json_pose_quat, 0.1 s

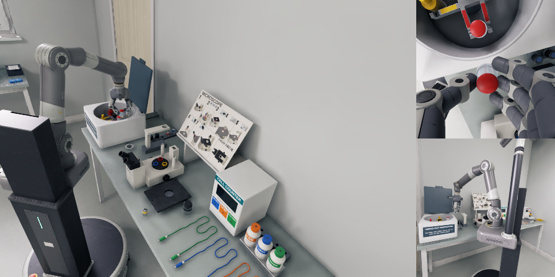R 525 -116 1035, 6 2 -100, 43 -90 0, 25, tips 0 -24 176, 30 17 177, 0 25 179, -30 18 177. Base. Camera -810 -751 1844, 83 4 -56, 13 -98 12
{"arm": {"position": [0.525, -0.116, 1.035], "rotation": [0.005, -0.975, -0.220, -0.032], "gripper": 0.025, "thumb": [0.000, -0.024, 0.176], "index": [0.030, 0.017, 0.177], "middle": [0.000, 0.025, 0.179], "ring": [-0.030, 0.018, 0.177]}, "base": [0.000, 0.000, 0.000]}

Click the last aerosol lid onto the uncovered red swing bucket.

{"arm": {"position": [0.566, -0.061, 1.035], "rotation": [0.008, -0.969, -0.246, -0.033], "gripper": 0.010, "thumb": [0.000, -0.021, 0.176], "index": [0.030, 0.019, 0.177], "middle": [0.000, 0.018, 0.177], "ring": [-0.030, 0.019, 0.178]}}
